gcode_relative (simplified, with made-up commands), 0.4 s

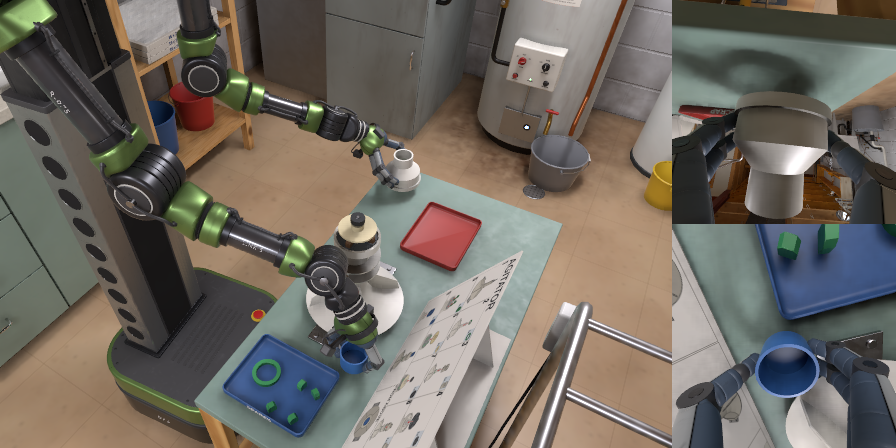R 610 -162 770, 0 0 -100, -96 28 0, 48, tips 0 -31 144, 12 33 147, -12 35 146. L 509 409 796, 81 -12 -57, 14 99 0, 86, tips 0 49 145, 12 -54 147, -12 -54 147. Base. Camera 805 -683 1722, -29 64 -71, 91 41 0

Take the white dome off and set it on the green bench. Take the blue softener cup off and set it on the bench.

T1 G91 G1 X0.0 Y0.0 Z0.0 A0.0 B0.0 C0.0 S33.2
T2 G91 G1 X-0.2 Y-0.1 Z-22.4 A0.2 B-0.2 C1.0 S70.9
